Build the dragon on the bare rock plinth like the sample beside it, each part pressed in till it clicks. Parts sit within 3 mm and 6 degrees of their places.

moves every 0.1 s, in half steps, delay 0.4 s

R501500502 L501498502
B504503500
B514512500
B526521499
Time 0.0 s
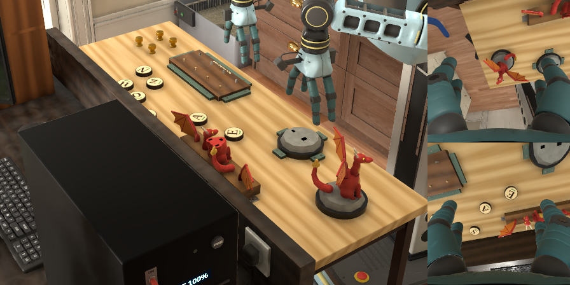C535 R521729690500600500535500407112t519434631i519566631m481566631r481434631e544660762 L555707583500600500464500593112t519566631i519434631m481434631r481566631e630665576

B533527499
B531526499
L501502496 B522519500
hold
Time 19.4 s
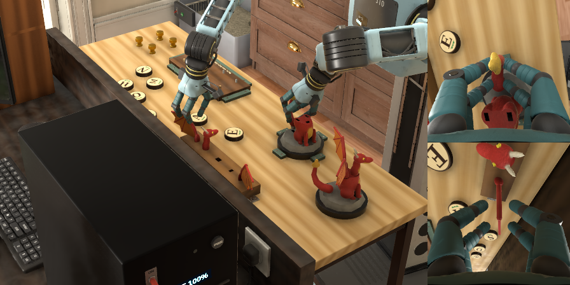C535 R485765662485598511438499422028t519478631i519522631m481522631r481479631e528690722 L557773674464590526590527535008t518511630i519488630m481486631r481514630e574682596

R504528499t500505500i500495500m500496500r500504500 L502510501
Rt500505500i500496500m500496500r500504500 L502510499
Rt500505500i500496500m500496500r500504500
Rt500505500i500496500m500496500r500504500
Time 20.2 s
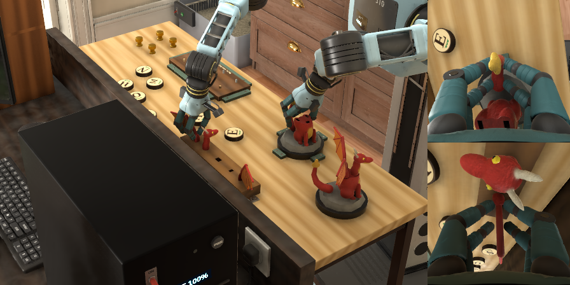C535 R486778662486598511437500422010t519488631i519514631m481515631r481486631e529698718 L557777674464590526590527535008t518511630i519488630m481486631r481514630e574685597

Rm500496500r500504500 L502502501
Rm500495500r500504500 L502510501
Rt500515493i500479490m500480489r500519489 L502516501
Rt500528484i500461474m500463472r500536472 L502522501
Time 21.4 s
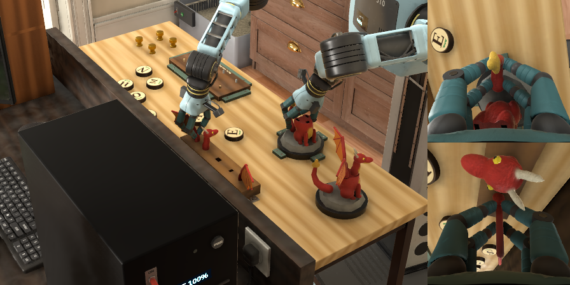C535 R486778662486598511437500422002t518492629i519510629m481507630r481494630e529698718 L557779674463589525590527535008t519511629i519487631m481485631r481513630e574687597

R502468501 L500496500501500498500
hold
L502496501
R502496501
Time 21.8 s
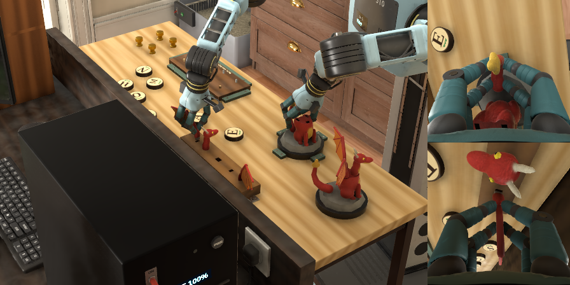C535 R486774662486598511437500422002t518492629i519510629m481507630r481494630e529696719 L557778674463590525590527535008t518511629i519487631m481485631r481513630e574686597

hold
hold
L502498499t500474484i500539471m500541471r500461472
Lt500490496i500516493m500516493r500485493
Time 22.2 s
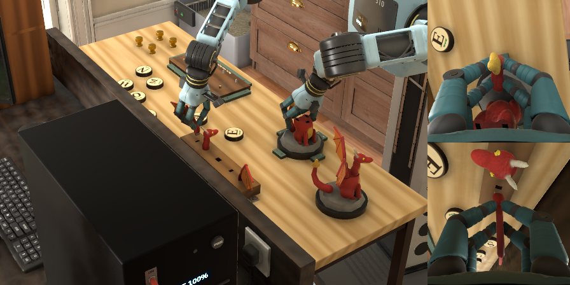C535 R486771662486598511437500422002t518492629i519510629m481507630r481494630e528694720 L557778674464590525590527535008t518511629i519487631m481485631r481513630e574686597

L502500499t500501500i500499500m500499500r500501500
R506498502500502500500e501492496 Lt500503500i500497500m500497500r500503500
R514496508500518500500e499488502 Lt500504500i500495500m500495500r500504500
R525492515499540502500e497486510 L504496501t500507500i500493500m500494500r500506500
R539488525499564502500e496486522 L510476501t500507501r500507500
R551484533499582502500e495486532 L516448502m500498500r500507501
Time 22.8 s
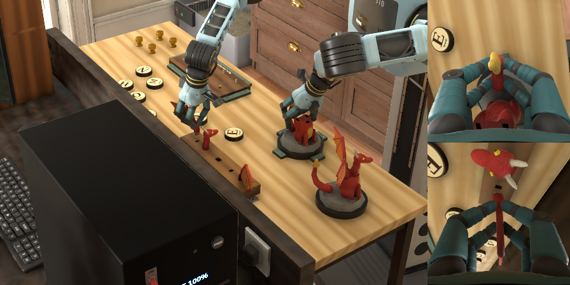C535 R486771662486598511437500422002t518492629i519510629m481507630r481494630e528694720 L557778674464590525590526535012t518513630i519485631m481483631r481515631e574686597

R561482536499592502500 L523416500r500502501
R566480537499598502500 L524398496498500499500
R573480537501600502500 L506408472r500499500
R581478537501600502500 L481430443499500498500
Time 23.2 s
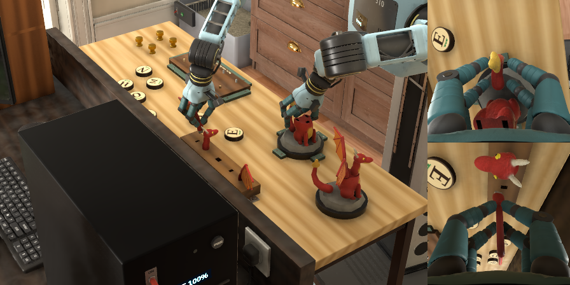C535 R490770664489598514420499439002t518492629i519510629m481507630r481494630e528691722 L558776674464590525590526535025t518520630i519479631m481478631r481521631e574685597

R592476534501600502500 L449454409e566442421
R606472530502600501500 L427470382e578452416
R625470522502592501500t500530478 L414478368
R639466516504580499500 L409480364498500499500e575490425
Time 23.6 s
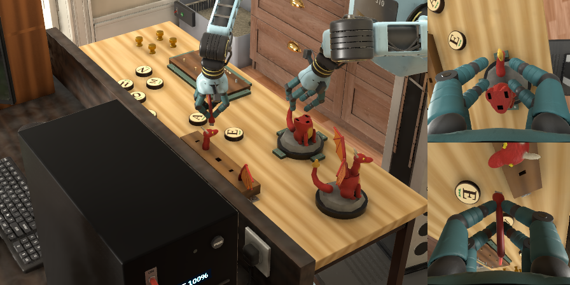C535 R501767671496598518400497491002t518492629i519510629m481507630r481494630e527688729 L560761672464590524590526535027t518522631i519478631m481478631r481523631e577675593

R650466505502556499500 L408484362495500496500e564508435
R654466491502534499500 L408490360488500492500e544516454
R655468481e499480473 L408498360478500483500
R655472475e499480452 L410508363466502472500
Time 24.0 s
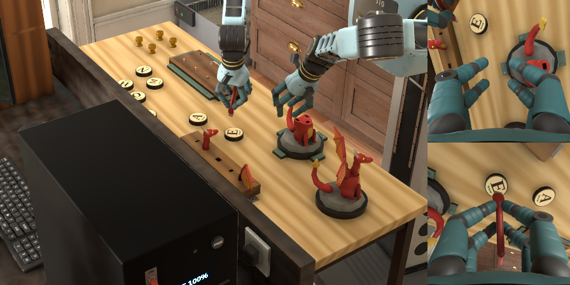C535 R518762675504598518410496544002t518491629i519510629m481507630r481494630e527686737 L548756652465590525590525535028t518522631i519478631m481478631r481522631e589666580

R649480473501502496500 L420524378452502457500
R639490472 L432536400442502448500
R613500474 L451546430444502449500
R585506478 L465546455451502459500
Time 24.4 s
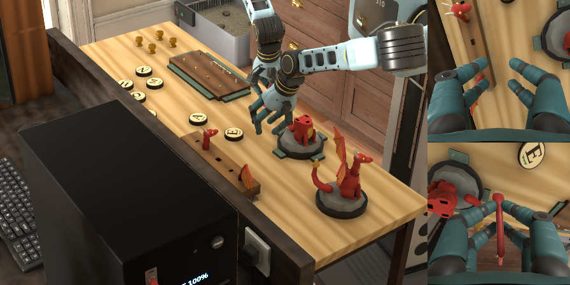C535 R543757674507598518421495561002t518491629i519510629m481507630r481494630e527683738 L533755629471594518592522533028t518522631i519478631m481478631r481522631e598667571

R552506485 L482534476468502474500
R527502493
hold
hold
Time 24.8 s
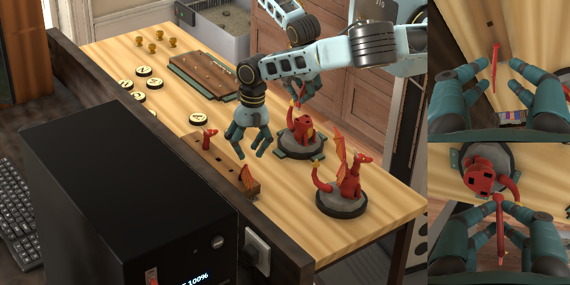C535 R565755670508598518422495562002t518491629i519510629m481507630r481494630e528681727 L522761611498600491596504528028t518522631i519478631m481478631r481522631e585671581

hold
hold
hold
hold
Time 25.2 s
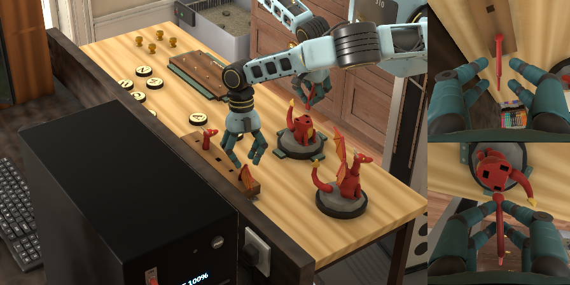C535 R569756668509598518421496562002t518491629i519510629m481507630r481494630e528682722 L521764609506598480596500527028t518522631i519478631m481478631r481522631e579676589

Rt501530479i500456458m500456453 L503500503
hold
hold
L501498502
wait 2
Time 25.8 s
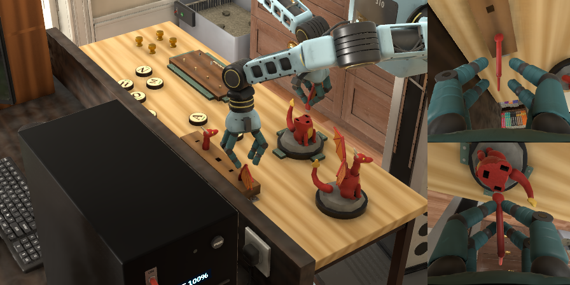C535 R569756668509598518421496562002t518491629i519510629m481507630r481494630e528682722 L521764609506598480596500527028t518522631i519478631m481478631r481522631e579675589

R502506501 L501516502
R502512501499500502500 L501536502500498500500e494536498
R502516501 L501556504e492552500
R502516501 L501564504t500496500i500505500m500505500r500495500e491558502
R502514501 L501558502
R502512501 L503546503499500502500t500496500i500505500m500505500r500495500
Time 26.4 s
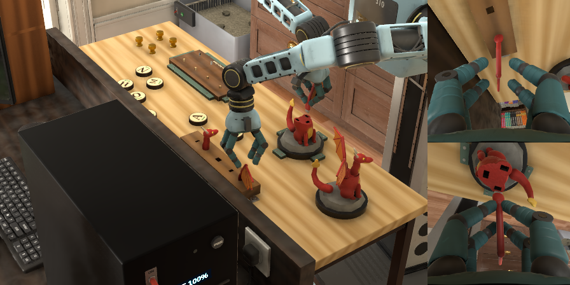C535 R569756668509598518421496562002t519491629i519510629m481507630r481494630e528682722 L521765609506598480596500527028t518522631i519478631m481478631r481522631e579676590

R502510501 L503526503t500496500i500505500m500505500r500495500
R502508501 L501512502t500496500i500505500m500505500r500495500
R502506501 Lt500496500i500505500m500505500r500495500
L502500501t500496500i500505500m500505500r500495500
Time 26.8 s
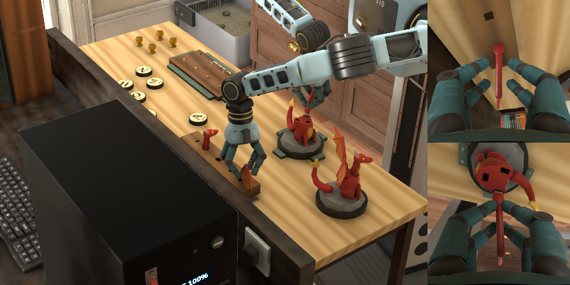C535 R569759668508598518421495562002t519491629i519510629m481507630r481494630e528683722 L520775610506598480596499528022t518519631i519481631m481481631r481519631e577684590

Lt500496500i500505500m500505500r500495500
Lt500496500i500501500m500505500r500495500
Lt500501500m500505500r500495500
Li500500499m500505500r500495500
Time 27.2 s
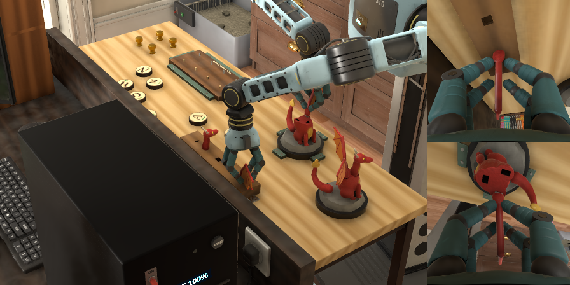C535 R569760668508598518421495562002t519491629i519510629m481507630r481494630e528684721 L520778610506598480596500528012t518514631i519486631m481486631r481514631e577686590

R502502501 Lt500493497i500512495m500510495r500490495
R502508501 Lt500478489i500532481m500529481r500471481
R502514501 Lt500472483i500540471m500538469r500462469
R502518501 Lt500474485i500538472m500537471r500463471
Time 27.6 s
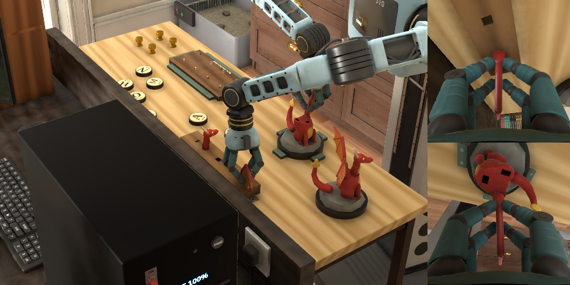C535 R569761668508598518421495562002t519491629i519510629m481507630r481494630e528684721 L520778610506598480596500528009t518512631i519487632m481491631r481509631e577686590

R501520502 Lt500475485
R501522502 Lt500474484i500539470m500538469r500462469
Rt500531476m500456455r500543456 L502496501t500471481i500543464m500541463r500459463
R502520501 L502490501t500469478i500545458m500544457r500457457
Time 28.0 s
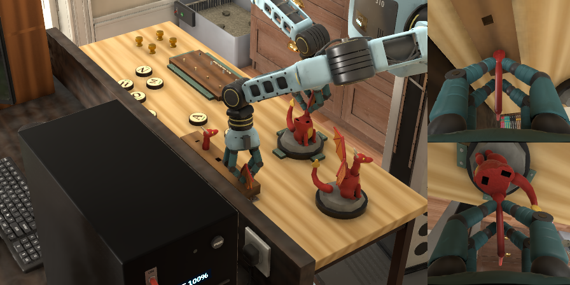C535 R569762668508598518421495562002t519492629i519510629m481507630r481494630e528684721 L520778610506598480596500528003t518509630i519490630m481493631r481507630e577686590

R502514501 L502482501t500467476i500546455m500545454r500456454
R502506501 L502472501
R502498501 L502464501
R502496501 L502462501
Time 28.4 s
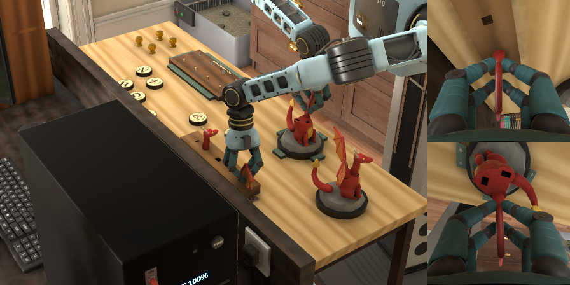C535 R569762668508598518421495562002t519492629i519510629m481507630r481494630e528685721 L520778610505598480596501528003t518509630i519490630m481493631r481506630e577686590

R502496501 L502468501t501471480i500542463m500541462r500460463
L502478501t501476485i500537472m500536471r500465472
hold
R504496501
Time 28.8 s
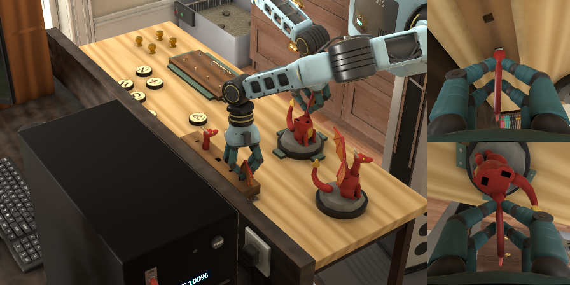C535 R569762668508598518422495562002t519492629i519509629m481507630r481494630e528685721 L520775610505598480596500528002t518509630i519491630m481493631r481506630e577684590

hold
hold
R504498501t500517491i500473484m500473482r500527482
Rt499500500i500500499m500499500r500499500
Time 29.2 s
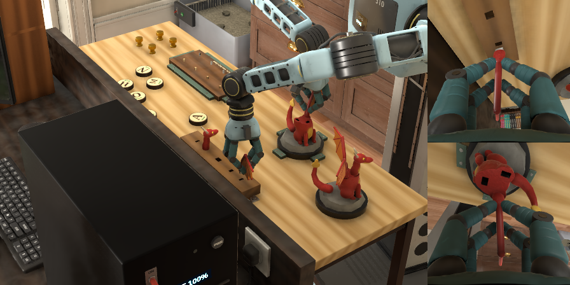C535 R569762668508598518422495562002t519492629i519509629m481507630r481494630e528685721 L520771610506598480596500528002t519509629i519491630m481493631r481506630e578682589

Rt500498500i500502500m500502500r500498500
Rt500496500i500504500m500504500r500496500
R501500502t500490500i500509500m500512499r500487500
R501496502t500488501i500511501m500514500r500486501 L504500501500502500500
R501476502498504501500t500493501i500508501m500511500r500489501 L508498502500516500500
R502450501498506501500t500497501i500503501m500505501 L515496504500534500500
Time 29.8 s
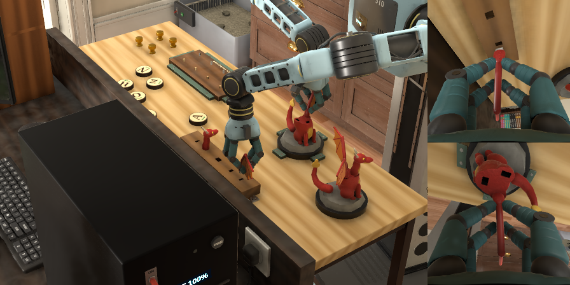C535 R569762668508598518421495562006t518490630i519512630m481509631r481492630e528684721 L520770610506598480596500528002t519509629i519491630m481493631r481506630e578682589

R500420500495510503500 L523490506499554502500
R496404501493512504500 L532488511499568502500
R476416504493514504500m500499500 L539486515499578502500t500473482i500541466m500540465r500461467
R450444507493514504500t500497500i500503500m500502499r500497500 L544484523498584501500t500470479i500544460m500543459r500458461
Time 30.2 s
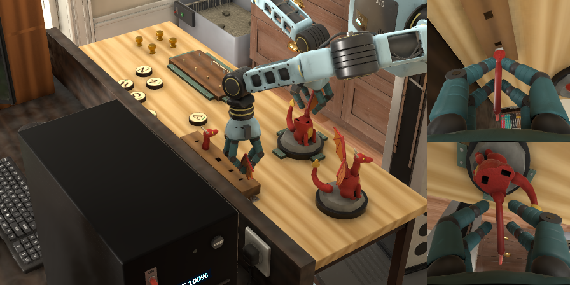C535 R569761668508598518422495562026t518479630i519521630m481521631r481480631e528684721 L521771610505598480597500526002t519509629i519491630m481493631r481506630e578682588

R412478511493516504500m500502499 L549482534498586501500t500467476i500546454m500545453r500456455e525466476
R380502512490518506500m500502500 L553478548499586502500e524466482
R357518514490520507500 L560474569499580502500
R347524511490520507500e503516557 L566470589500574500500t500468476
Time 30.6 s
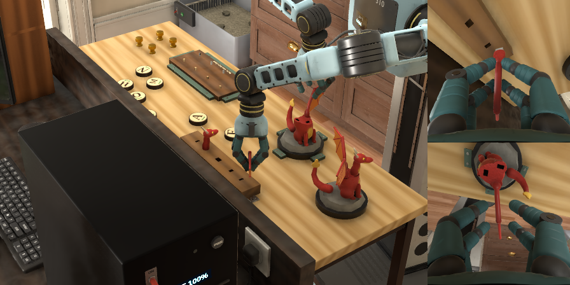C535 R568747668507599513426496567027t518478631i519522631m481523631r481478631e528677726 L525769611497598479600501491002t519509629i519491630m481493631r481506630e581678584

R346530502491518510500e501518534 L569466602500566500500
R346536488491516510500e498522508 L571464611500560500500
R351544467493514509500e494526471 L570466613500556500500
R359550448494512507500 L568468614500554500500
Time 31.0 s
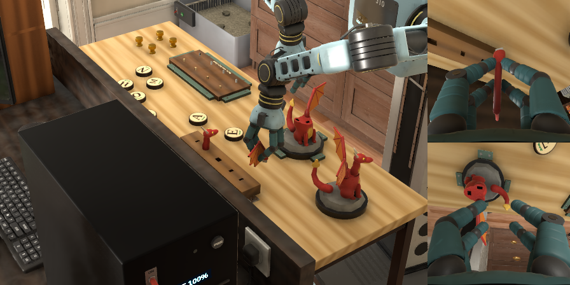C535 R551745669506600507433499574033t518476631i519525631m481524631r481476631e528678738 L533766618485597482583502445002t519509629i519491630m481493630r481506630e586672580

R369556432496508507500 L560472610502550501500
R384558426 L552478602502546501500
R408558435496502505500 L538486586502536499500
R437552451496502505500 L527492566502528499500
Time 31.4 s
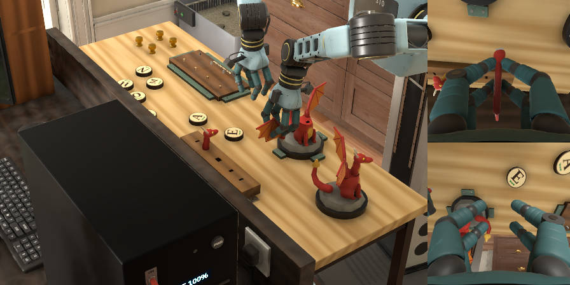C535 R525751668503600502441500581033t518476631i519525631m481525631r481476631e528681741 L544760636479597488558503418002t518509629i519491630m481493630r481506630e585667584

R464538471 L516496540
Lt500472481i500543462m500541462r500460464
L504498507500502500500t500476486i500538471m500537471r500465473
Li500537471m500536471
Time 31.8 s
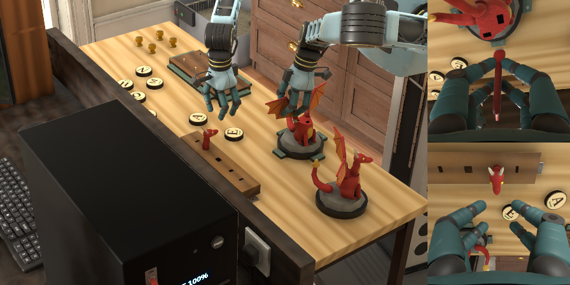C535 R505760656502600501444501583033t518475631i519525631m481525631r481476631e527688727 L552756653477597495533503406002t518509629i519491630m481493630r481506630e581665592

hold
hold
R502518499 L501506498502500501500
R503538497502500501500 L501512498504498501500
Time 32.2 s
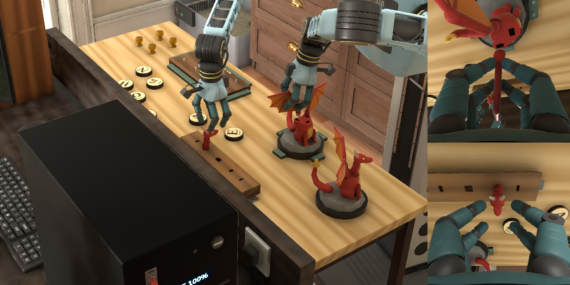C535 R500765653501600500444501583033t518475631i519525631m481525631r481476631e528691722 L554756658477597497527503404002t518509629i519491630m481493631r481506630e579665595

R503558497 L502514499
R501566496t500504500i500495500m500495500r500505500 L502514499
R502560499 L502512499
R502548501t500504500m500495500 L502512501499500502500
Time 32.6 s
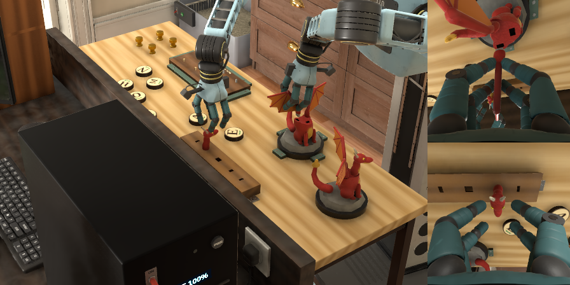C535 R500766653500600500444501583033t518475631i519525631m481525631r481476631e528691722 L554756659477597497527504404002t518509630i519491630m481493631r481506630e579665595

R502528501t500504500i500495500m500495500r500505500 L502510501
Rt500504500i500495500m500495500r500505500 L502510501
R502502501t500504500m500495500r500505500 Lt500474484i500539468m500538468r500464471
Rt500504500i500495500m500495500r500505500 Lt500476486i500538471m500537471r500465474
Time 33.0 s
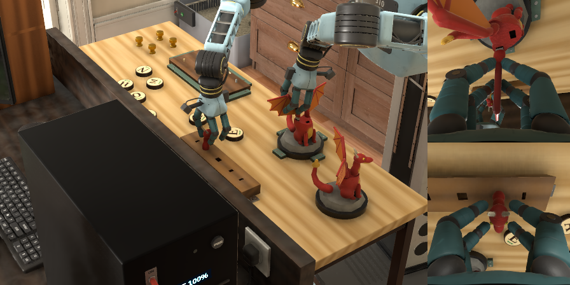C535 R500777652500600501444500583026t518479631i519521631m481521631r481479631e529697719 L554759658477597498528505404002t518509630i519491630m481493631r481506630e579666595

Rt500504500i500496500m500495500r500505500 L502500501
Rt500504500i500495500m500495500r500505500
Rt500499500i500501500m500495500r500505500
Rm500495500r500505500
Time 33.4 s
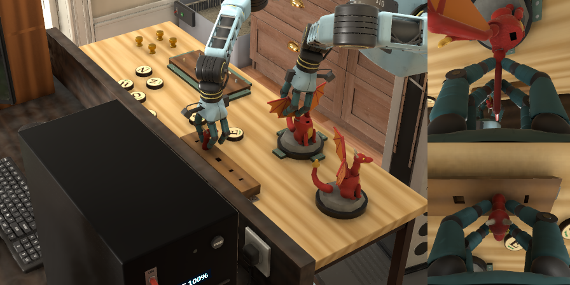C535 R500779652500600500444500583017t518483631i519516631m481516631r481484631e529699718 L554760658476597498528505404002t518509629i519491630m481493631r481506630e578667595

Rm500495500r500505500 L502502501
Rm500495500r500505500 L502510501
Rt500507498i500489496m500490496r500509496 L502516501
Rt500522490i500467482m500471480r500529480 L502520501
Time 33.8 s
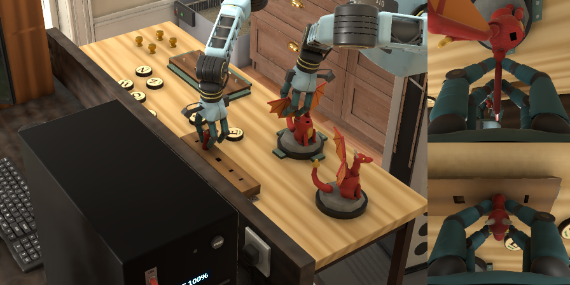C535 R500779652500600500444500583015t518484631i519516632m481510631r481490631e529699718 L554760658476597498528505404002t518509630i519491630m481493631r481506630e578667595

Rt500502500i500496499m500495498r500505498 L502520501t500474484i500539468m500538468r500464471
Rt500515493i500476487m500475484r500525485 L502522501t500471481i500542462m500541462r500460465
R502496501t500528483i500460469m500460465r500540466 L502522499t501468477i500544459m500544457r500457457
R502492501t500534476i500453457m500454452r500545453 Lt501467475i500545456m500544454r500456454
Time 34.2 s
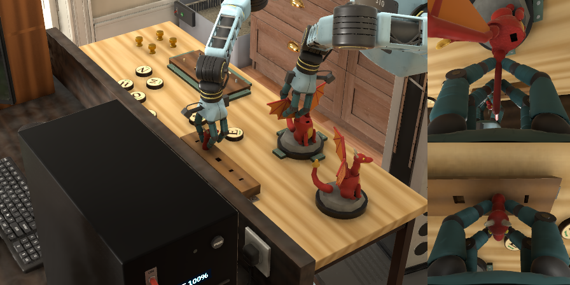C535 R500779652500600500444500583012t518485631i519514631m481506631r481494631e529699718 L554762658476597498527505404002t518509630i519491630m481493631r481506630e578668595

R500482500m500455452 L502516501t501467476
R500470500 L502504501r500456455
R500464500t500531478 L502498501
R502462501 L502494501
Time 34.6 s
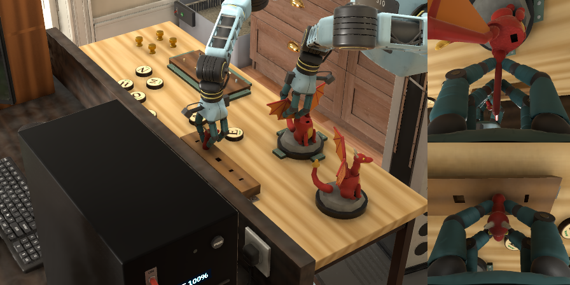C535 R500779652500600500444500583009t519487630i519513630m481505630r481496630e529699718 L554762658476597498527505404002t518509629i519491630m481493630r481506630e577668595

R502470501 L502494501
R504480501 Lt500469479i500544460m500543458r500458459
Lt500469478i500544459m500543457r500457458
Lt500467476i500545456m500545454r500456455
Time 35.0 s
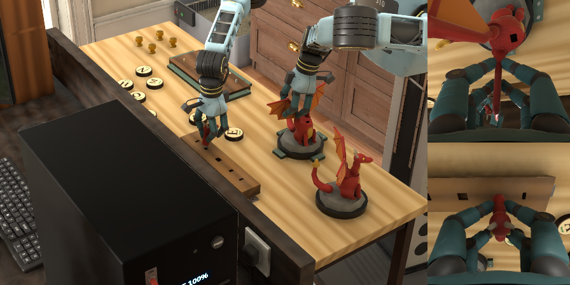C535 R500775652500600500444500583008t518488629i519513630m481504630r481496630e529697719 L554762658476597498527505404002t519509629i519491630m481493630r481506630e578668595

hold
hold
Lt500482490i500528482m500528481r500473481
L502498501t500501500i500499500m500499500r500501500
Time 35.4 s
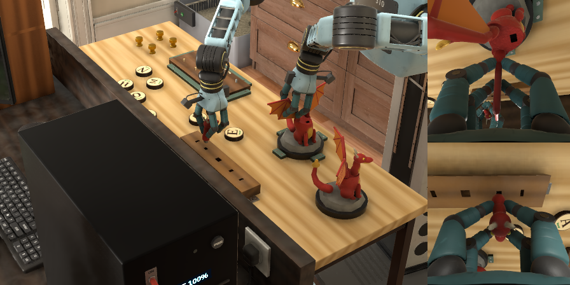C535 R500772652500600500444500583008t518488629i519513630m481504630r481496630e528695720 L554762658476597498527505404002t518509629i519491630m481493630r481506630e578668595

Lt500502500i500498500m500498500r500502500
Lt500504500i500496500m500496500r500504500
Lt500510500i500490500m500487500r500513500
L502496501t500518501i500484500m500480500r500521500
R502498501 L502478501500494500500t500513501i500487500m500485500r500516500
R504496499500504500500 L502452499500486500500t500506501i500492500r500509500
R512486495502520501500 L503418497500474500500
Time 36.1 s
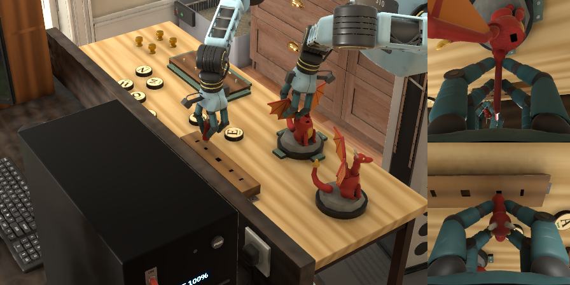C535 R500772652500600500444500583008t518488629i519513630m481504630r481496630e528695720 L554761658476597498527505404008t518512630i519488631m481490631r481509631e578668595

R524474490502540501500 L505396491500464500500
R539458486502564499500t500531479i500453456 L507396467500454500500e544446471
R549446481502582499500 L510410436500444500500t500506500i500493500m500494500r500506500e555452453
R558440479503594497500 L514434400500436500500t500518500i500482500m500482500r500518500e567466432
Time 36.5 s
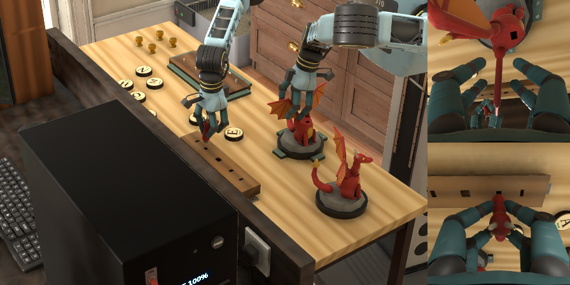C535 R500772652500600500445500583008t518488629i519513630m481504630r481496630e528695720 L554758658476597497530505405037t518527631i519474631m481474631r481526631e578666595

R563436476503600497500 L517454372500432500500t500529500i500471500m500471500r500529500e580482416
R571436476503602497500e502460492 L518468355499438498500t500533500i500466500m500466500r500534500e590494407
R579436477503602497500e504458493 L517472349499448498500e601506406
R596436475502600494500e504456493 L517472349499460498500e611518409
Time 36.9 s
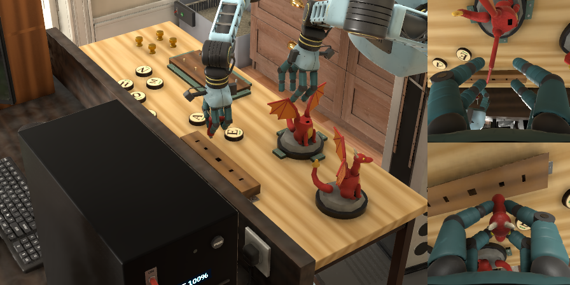C535 R505766650501600501472499596008t518488629i519513630m481504630r481496630e528692720 L554742654477597492552505415039t518528631i519472631m481472631r481528631e585658590

R615438476502598494500 L517474349498472499500e619528415
R633444479500586494500 L518474353498480499500e621538426
R646454485499572496500 L517476359498484499500e612544440
R651476501499556496500 L515478382498488499500e593542456
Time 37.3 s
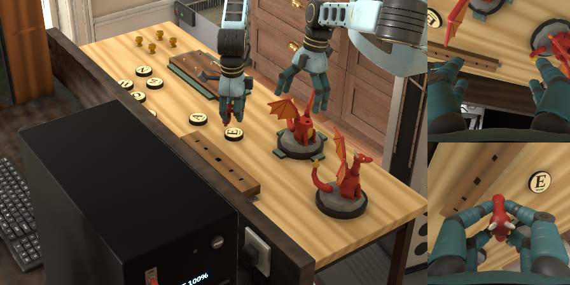C535 R516756646503600501529498596008t518488629i519513630m481504630r481496630e528685719 L557735631481597485578505438108t518563632i519439632m481439632r481561632e600656576

R652500520501542496500 L510484405496490499500e568534471
R638528543501526496500 L507490444e540520484
R621544557 L504496472
R593546555
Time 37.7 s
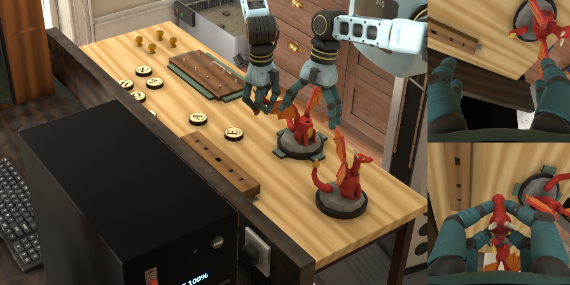C535 R536747642505600499572497569008t518488629i519513630m481504630r481496630e529678718 L560731607484597483586506449112t518566631i519434631m481434631r481566631e620662562

R568538546
R542524528
R521512514 L501500502500500500500
Rt500530480 L501498502
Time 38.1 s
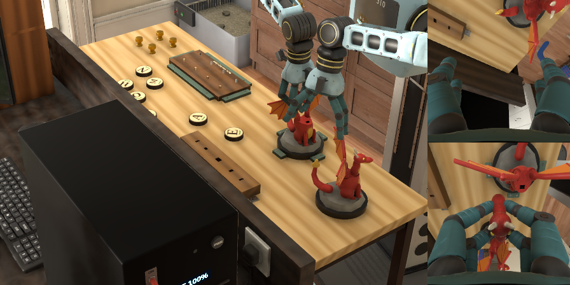C535 R559749647505600498584496554008t518488629i519513630m481504630r481496630e530675718 L561729594485597482588505453112t518566631i519434631m481434631r481566631e630666558

hold
hold
hold
hold
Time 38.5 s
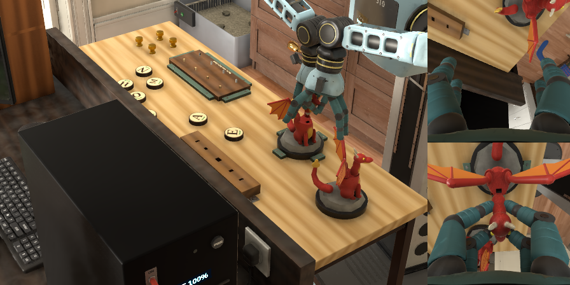C535 R568754652506600498584496554008t518488629i519513630m481504630r481496630e530676718 L561729594485597481588505453112t518566631i519434631m481434631r481566631e630666558

R501508504500502500500
R500518506
R500526506
R501526504
R501522502i500453455
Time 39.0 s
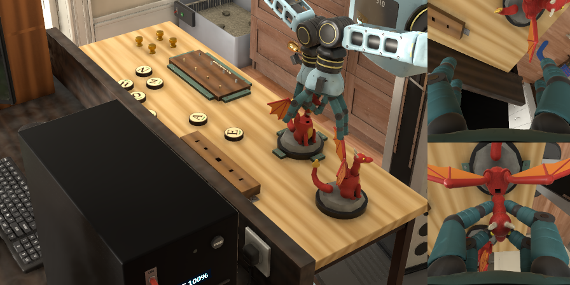C535 R568754653507600498584495554008t518488629i519513630m481504630r481496630e530677718 L561729594485597482588505453112t518566631i519434631m481434631r481566631e630666558

R501516502
R501514502
R501512502
R501510502498502501500
